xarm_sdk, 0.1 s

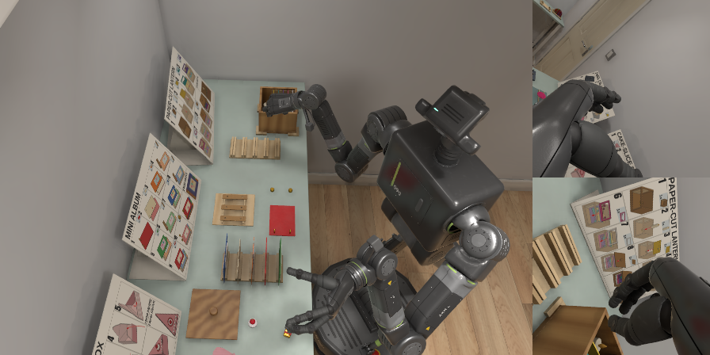R 208 -625 181, -6 -61 -79, 97 -21 9, 6, tips 14 36 125, 24 58 125, 6 58 125, -10 40 66, -21 39 60. L 536 189 496, 90 -43 0, -43 -90 -5, 96, tips 15 12 123, 21 -106 124, 4 -106 125, -13 -107 122, -28 -104 102. Base. Camera 746 507 1393, -25 -56 -79, -92 40 1
right.set_servo_cartesian([207.9, -625.3, 181.1, 173.8, 37.2, 74.3])
right.set_gripper_position(57)
right.move_thumb(14.5, 36.3, 124.5)
right.move_index(23.8, 57.5, 125.5)
right.move_middle(6.0, 58.0, 125.0)
right.move_ring(-10.0, 40.1, 65.8)
right.move_little(-21.2, 39.0, 59.8)
left.set_servo_cartesian([535.6, 189.1, 495.7, -88.3, -87.3, -117.0])
left.set_gripper_position(850)
left.move_thumb(15.0, 12.0, 123.1)
left.move_index(21.1, -105.7, 124.2)
left.move_middle(4.0, -106.2, 125.3)
left.move_ring(-12.6, -106.9, 121.5)
left.move_little(-28.2, -104.4, 102.2)
base.move(0.0, 0.0, 0.0)

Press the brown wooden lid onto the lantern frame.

right.set_servo_cartesian([255.3, -592.2, 178.7, 174.3, 37.4, 79.6])
right.set_gripper_position(59)
right.move_thumb(14.6, 36.5, 124.5)
right.move_index(23.8, 57.6, 125.5)
right.move_middle(5.9, 57.8, 125.0)
right.move_ring(-10.1, 40.4, 65.7)
right.move_little(-21.2, 39.1, 59.5)
left.set_servo_cartesian([535.8, 189.3, 495.6, -87.6, -87.2, -117.7])
left.move_thumb(15.0, 11.9, 123.1)
left.move_index(21.1, -105.6, 124.2)
base.move(-0.1, -0.1, 0.0)
